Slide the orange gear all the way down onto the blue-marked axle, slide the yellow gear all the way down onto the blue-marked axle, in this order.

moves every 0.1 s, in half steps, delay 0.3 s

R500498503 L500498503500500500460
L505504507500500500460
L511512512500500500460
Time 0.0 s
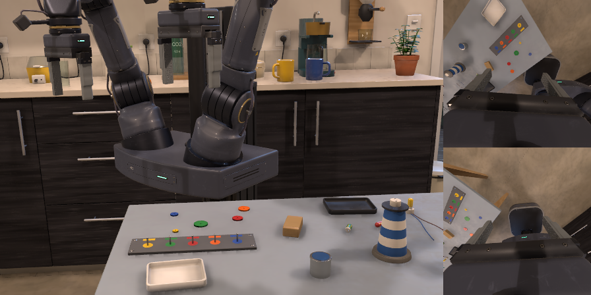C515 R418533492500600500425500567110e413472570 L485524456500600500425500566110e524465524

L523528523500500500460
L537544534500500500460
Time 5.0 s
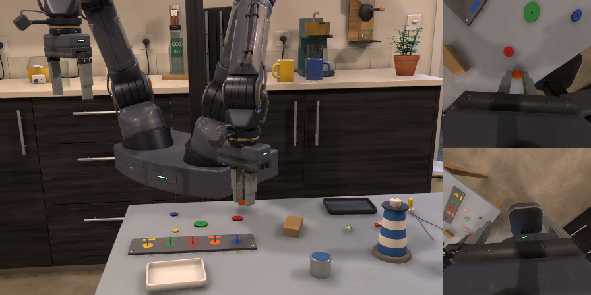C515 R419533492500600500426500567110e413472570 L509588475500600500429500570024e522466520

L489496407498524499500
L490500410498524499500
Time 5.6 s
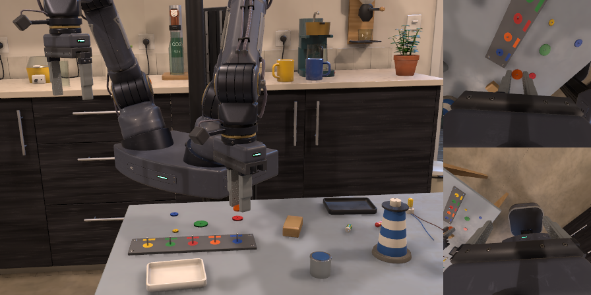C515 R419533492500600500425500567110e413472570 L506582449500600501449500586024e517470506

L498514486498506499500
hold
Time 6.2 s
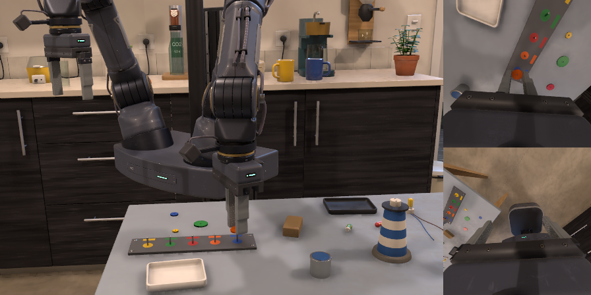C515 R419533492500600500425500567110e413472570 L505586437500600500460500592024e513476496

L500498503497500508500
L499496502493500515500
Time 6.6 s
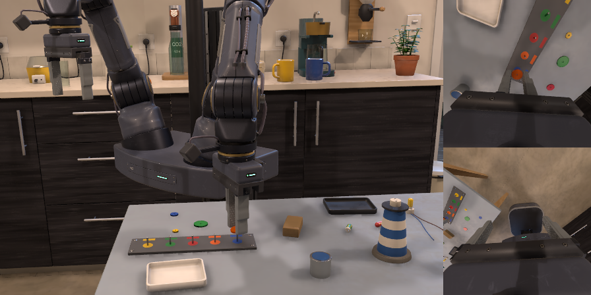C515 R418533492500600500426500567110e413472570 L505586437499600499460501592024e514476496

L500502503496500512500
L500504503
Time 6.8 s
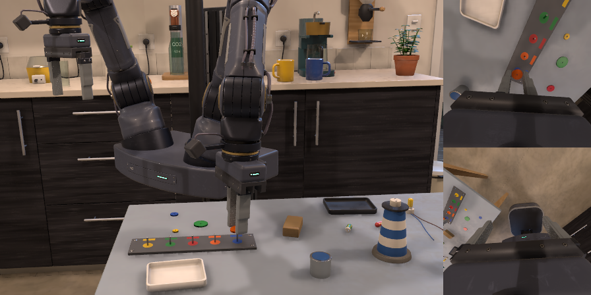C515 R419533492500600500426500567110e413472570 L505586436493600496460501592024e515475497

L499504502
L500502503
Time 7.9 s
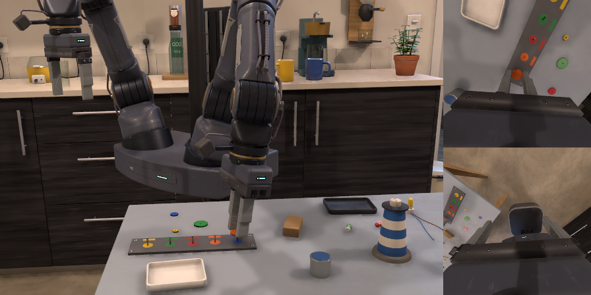C515 R419533492500600500426500567110e413472570 L505588437486599494460500592024e518476497

hold
hold
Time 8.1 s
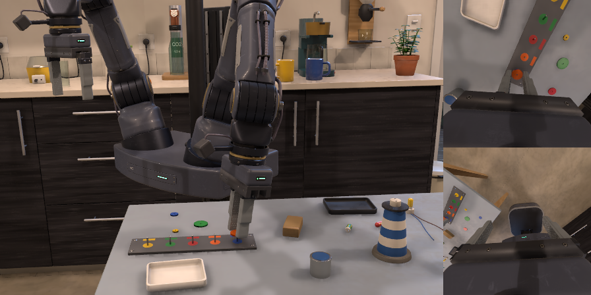C515 R419533492500600500426500567110e413472570 L505588437486599494460500592024e518476497

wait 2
L500500503
L500502503
L500504503503500490500
L500508503506500482500
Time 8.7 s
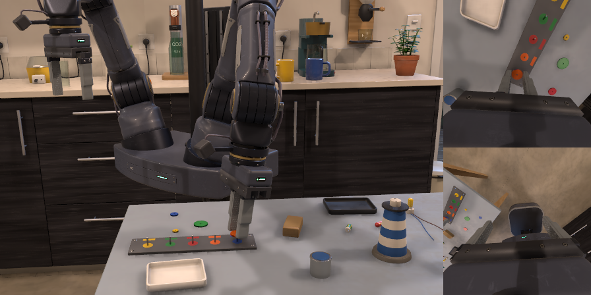C515 R419533492500600500426500567110e413472570 L505588437486599494460500592024e518476497

L500510503509500479500
L500510503509500479500
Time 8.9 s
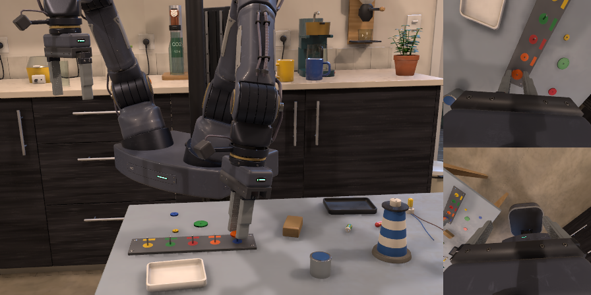C515 R419533492500600500426500567110e413472570 L505588437486599494460500592024e518476497

L499506502
L499504502500500500500
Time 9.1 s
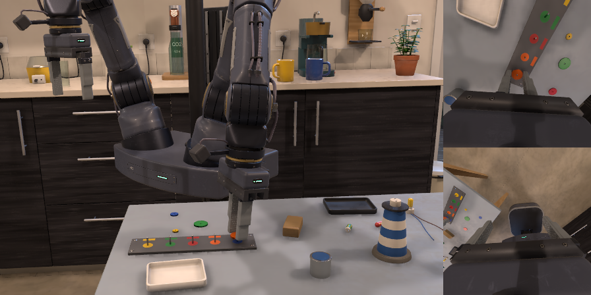C515 R419533492500600500426500567110e413472570 L505589437493600496460500592024e516477495

L499502502
hold
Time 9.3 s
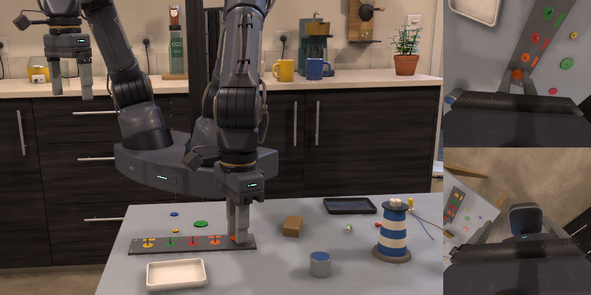C515 R418533492500600500426500567110e413472570 L505591437500600500460500592024e513478493

hold
L500498503499500502510
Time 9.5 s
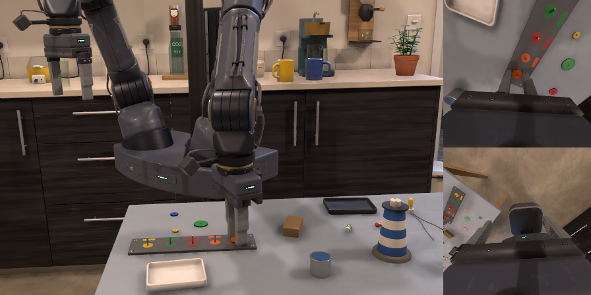C515 R419533492500600500425500567110e413472570 L505591437501600501460500592024e512478493

L500498503499500502509
hold
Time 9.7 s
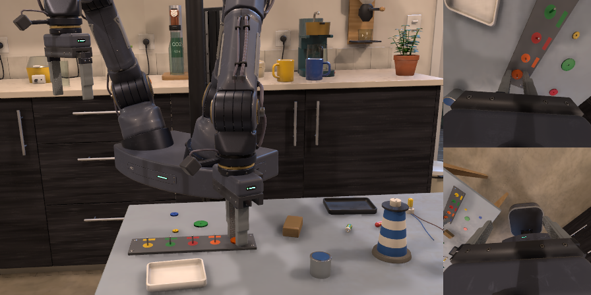C515 R419533492500600500425500567110e413472570 L505591437500600500460500592024e512478493

hold
L499498502
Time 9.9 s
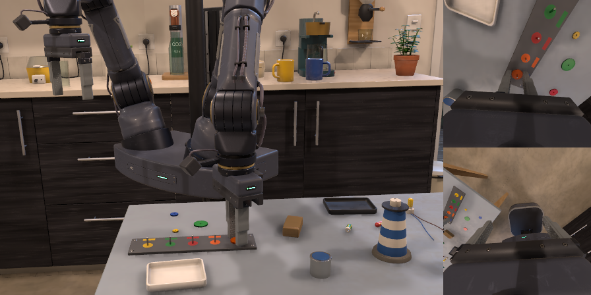C515 R418533492500600500426500567110e413472570 L505591437500600500460500592024e513478493

hold
hold
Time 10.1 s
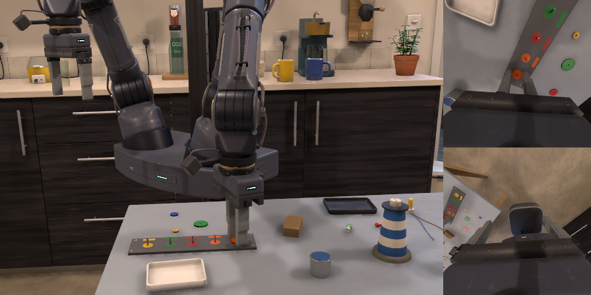C515 R418533492500600500426500567110e413472570 L505591437500600500460500592028e513478493

hold
L500482503
L498466503500500500493
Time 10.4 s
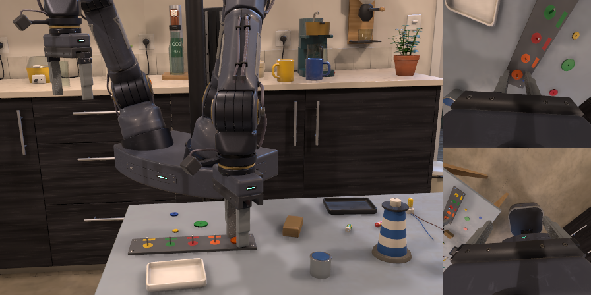C515 R419533492500600500426500567110e413472570 L505591437500600500460500592033e513478493

L481448511
L461442520
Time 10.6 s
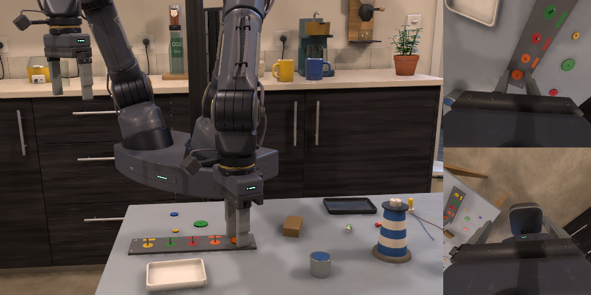C515 R419533492500600500425500567110e413472570 L505590437500600500460500592033e513478493

L434454535
L417476544
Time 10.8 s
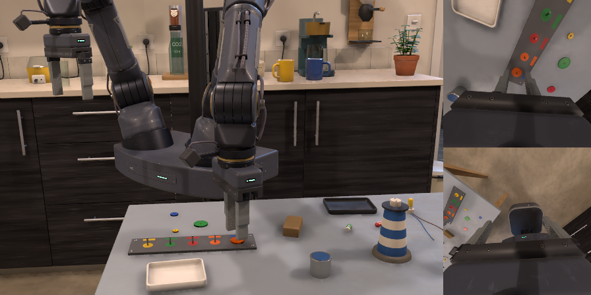C515 R419533492500600500426500567110e413472570 L504587437500600500460500592033e513477495

L407494546
L412506543
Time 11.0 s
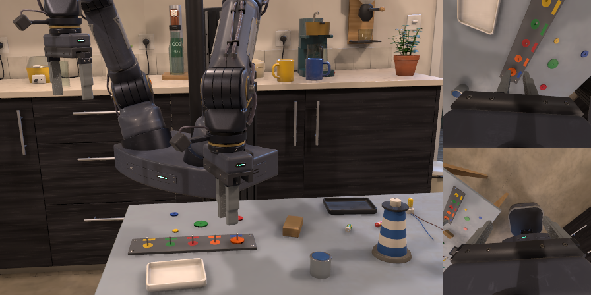C515 R419533492500600500426500567110e413472570 L497580440500600500460500592026e513473500

L431518535
L452528526
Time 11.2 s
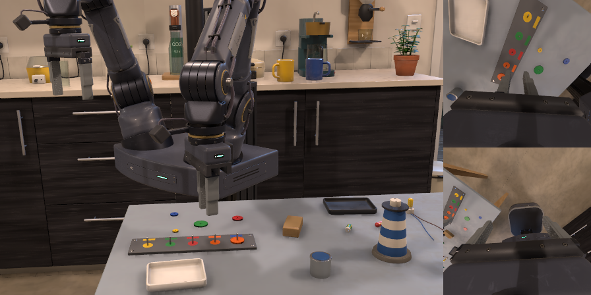C515 R418533492500600500426500567110e413472570 L487579445500600500460500592026e511472502

L472528516
L488522508
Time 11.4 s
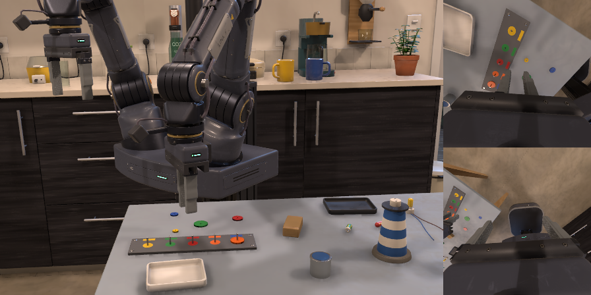C515 R418533492500600500426500567110e413472570 L480581448500600500460500592026e509472502

L498510503
L500502503
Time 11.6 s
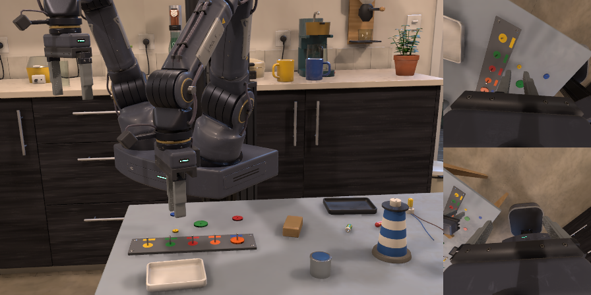C515 R419533492500600500425500567110e413472570 L476584450500600500460500592026e507472500

hold
hold
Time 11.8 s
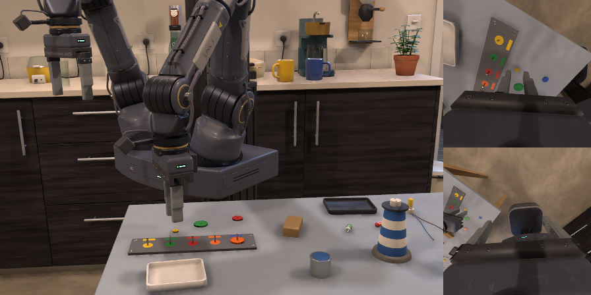C515 R419533492500600500425500567110e413472570 L475586450500600500460500592026e505473499

L499508502
L499520502
L500526503
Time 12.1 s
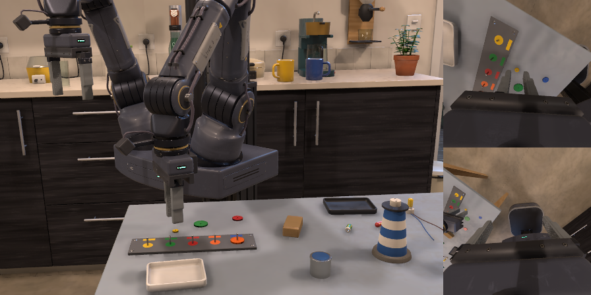C515 R419533492500600500426500567110e413472570 L476586451500600500460500592026e505473499

L502522501
L502516501
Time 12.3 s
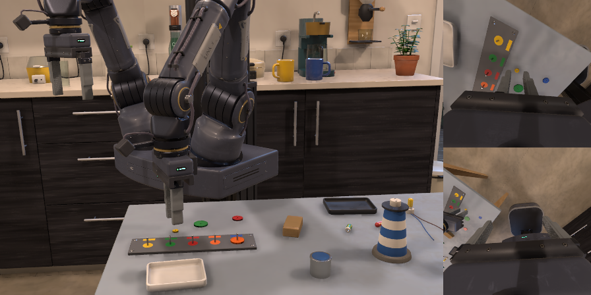C515 R419533492500600500426500567110e413472570 L475588450500600500460500592026e505473498

L500510503
hold
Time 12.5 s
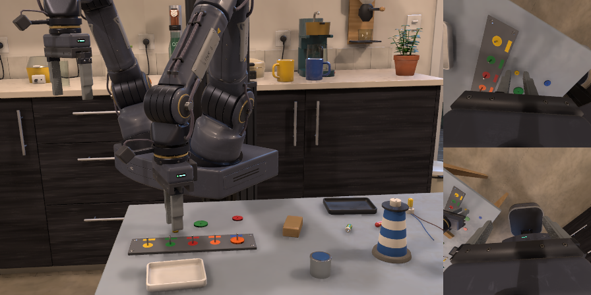C515 R418533492500600500426500567110e413472570 L475591450500600500460500592026e504474497

hold
L500498503498500499474
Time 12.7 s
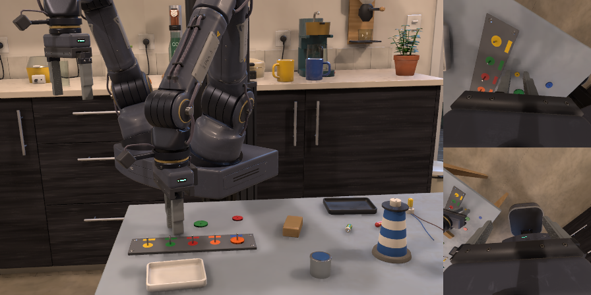C515 R419533492500600500426500567110e413472570 L475592450500600500460500592026e503475495

hold
L499498502500500500500
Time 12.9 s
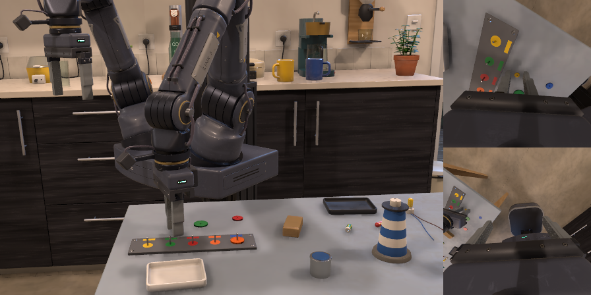C515 R419533492500600500425500567110e413472570 L475593450500600500460500592026e503476495

hold
hold
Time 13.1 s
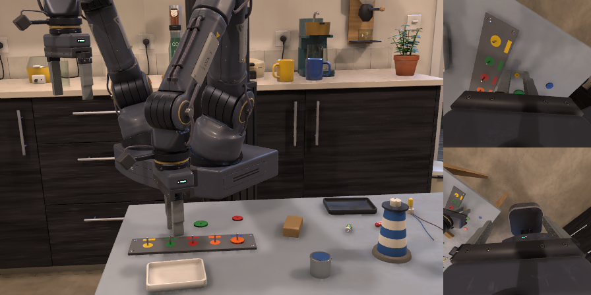C515 R419533492500600500426500567110e413472570 L475593451500600500460500592026e503475495

L500498503
hold
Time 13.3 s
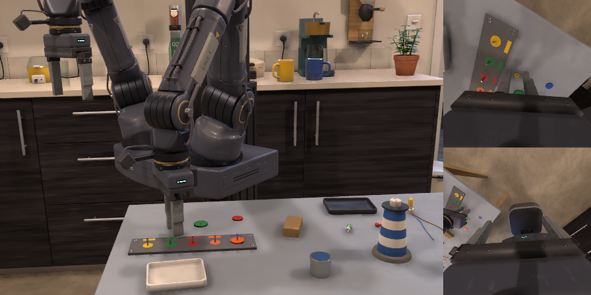C515 R419533492500600500426500567110e413472570 L475593450500600500460500592019e503475495

hold
L500484503
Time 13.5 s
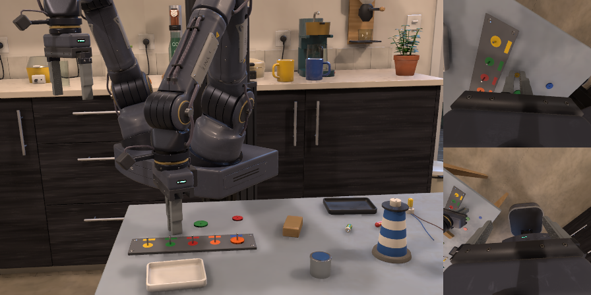C515 R419533492500600500426500567110e413472570 L475593450500600500460500592011e503476495

L503468500
L515448494
L534440486
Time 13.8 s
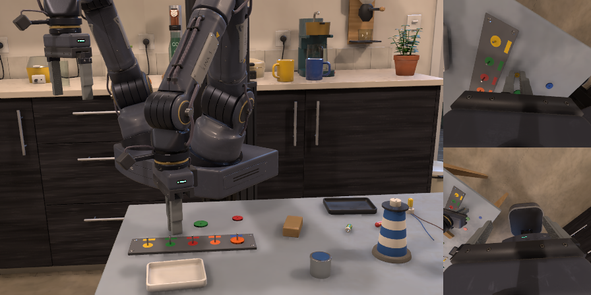C515 R419533492500600500426500567110e413472570 L475592451500600500460500592011e503475496

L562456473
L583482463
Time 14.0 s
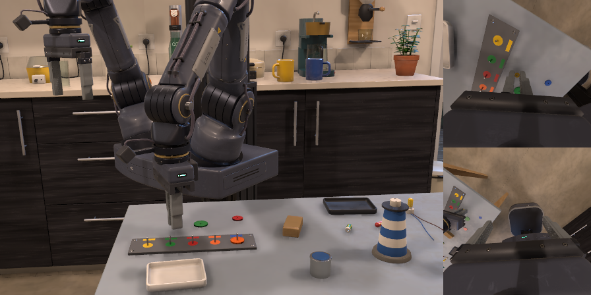C515 R419533492500600500426500567110e413472570 L476589450500600500460500592011e504474497

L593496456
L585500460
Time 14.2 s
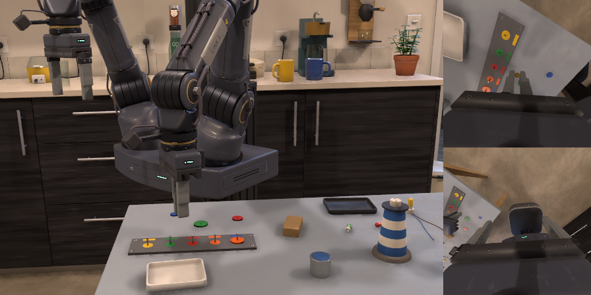C515 R419533492500600500425500567110e413472570 L483582447500600500460500592011e509472501

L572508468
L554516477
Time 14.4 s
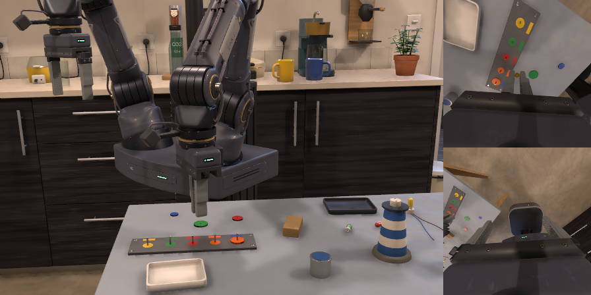C515 R419533492500600500426500567110e413472570 L490581444500600500460500592011e510472501

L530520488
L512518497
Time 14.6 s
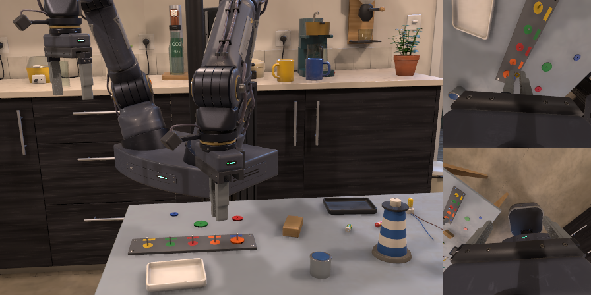C515 R419533492500600500426500567110e413472570 L501582438500600500460500592011e513474498

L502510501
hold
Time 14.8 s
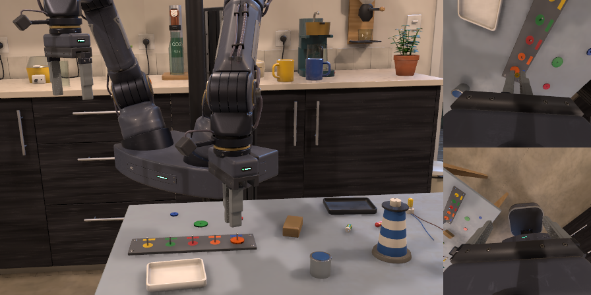C515 R419533492500600500426500567110e413472570 L504584437500600500460500592011e514475497

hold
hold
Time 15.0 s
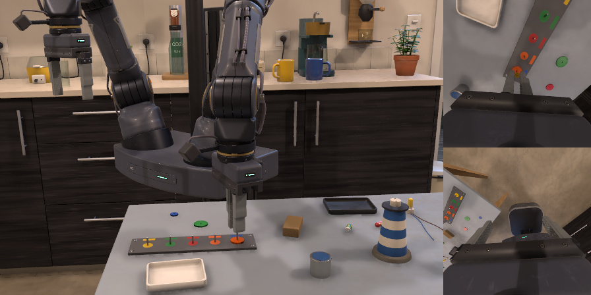C515 R419533492500600500426500567110e413472570 L505586437500600500460500592011e514476496

L499496502495500509500
L500496500491500518500
L502498501490500523500
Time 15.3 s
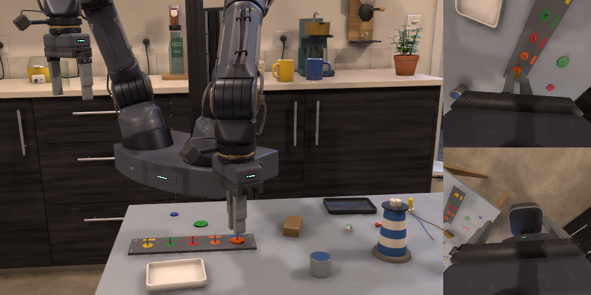C515 R419533492500600500425500567110e413472570 L505586437500600500460500592011e513476495

L500498503491500521500
L499500502494500513500
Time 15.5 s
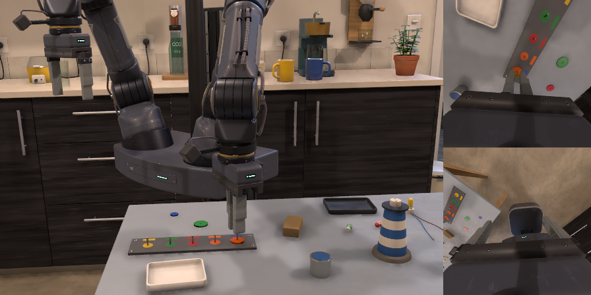C515 R418533492500600500425500567110e413472570 L505586436498600499460500592011e514476496

hold
L498504503
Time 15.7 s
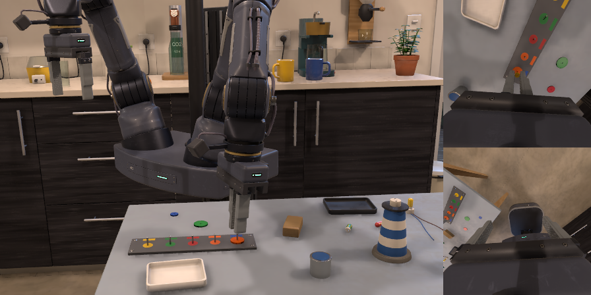C515 R419533492500600500426500567110e413472570 L505586436490599495460500592011e517475497

L500504503
hold
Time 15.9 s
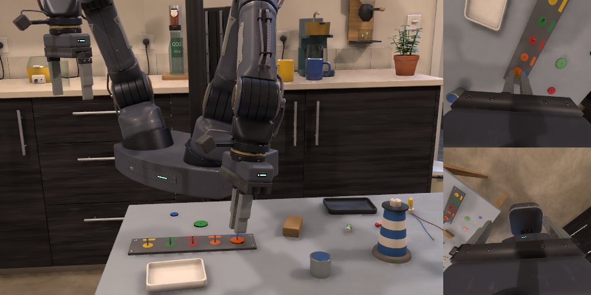C515 R419533492500600500426500567110e413472570 L505586436484598493460500592011e519475498

L502502501
hold
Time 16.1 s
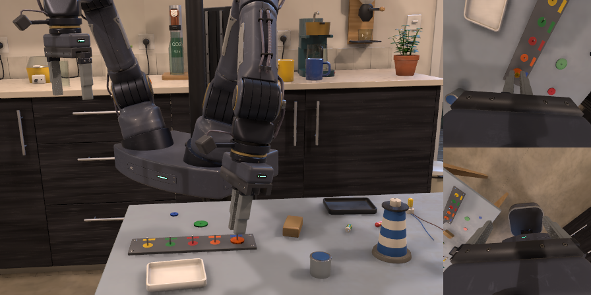C515 R418533492500600500426500567110e413472570 L504587436484598493460500592011e519476498

L500500503
hold
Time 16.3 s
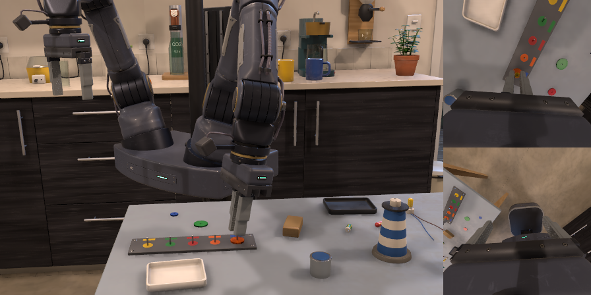C515 R419533492500600500426500567110e413472570 L505587436484598493460500592011e519476498

L498500503
L499500502
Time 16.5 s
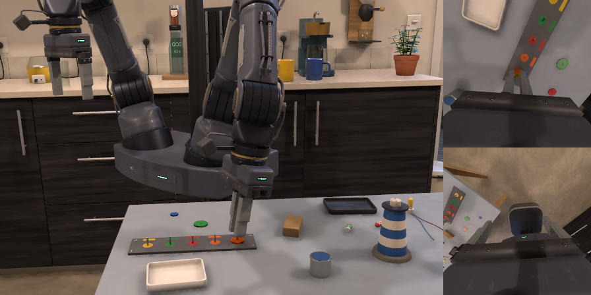C515 R419533492500600500425500567110e413472570 L505588436484598493460500592011e519476497

hold
hold
hold
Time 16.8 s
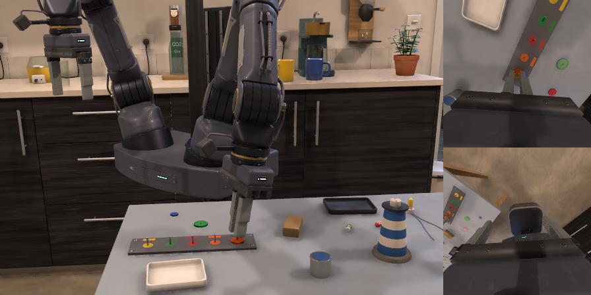C515 R419533492500600500426500567110e413472570 L505588436484598493460500592011e519476497

L500500503
hold
L499504502502500494500
L500506503507500485500
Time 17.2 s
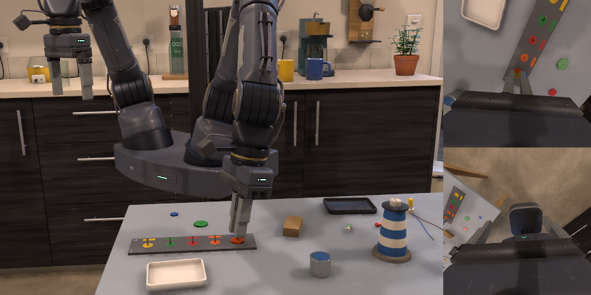C515 R419533492500600500425500567110e413472570 L505588436484598493460500592011e519476497

L500506503510500477500
L500508503511500473500
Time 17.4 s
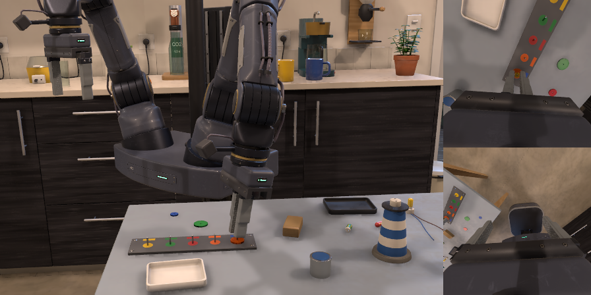C515 R418533492500600500426500567110e413472570 L505588436484598493460500592011e519476497

L499512502508500481500
L499510502501500496500
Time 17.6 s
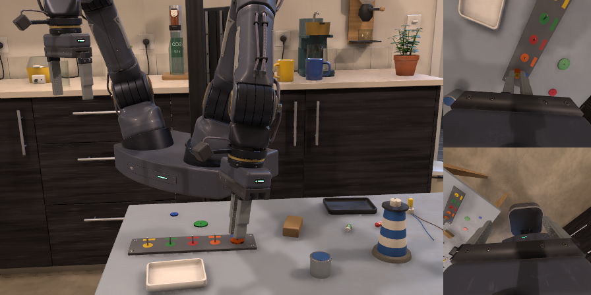C515 R418533492500600500426500567110e413472570 L505589436489599495460500592011e517476496

L500504503
L500498503498500503500
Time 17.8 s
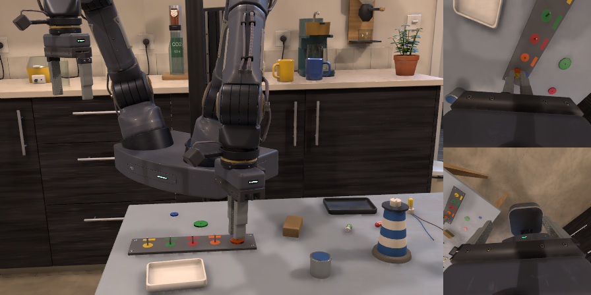C515 R418533492500600500426500567110e413472570 L505590436501600500460500592011e512478493

hold
hold
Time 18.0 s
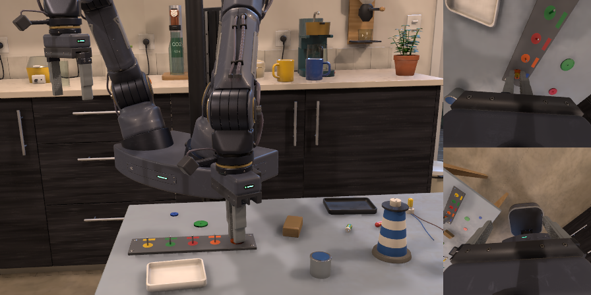C515 R419533492500600500425500567110e413472570 L505591436502600501460500592011e512478493

hold
L499498502500500500510
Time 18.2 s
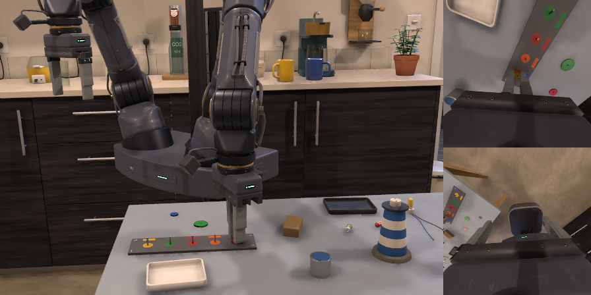C515 R419533492500600500425500567110e413472570 L505591436500600500460500592011e513478493

L499498502500500500509
L499496502
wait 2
L500496503
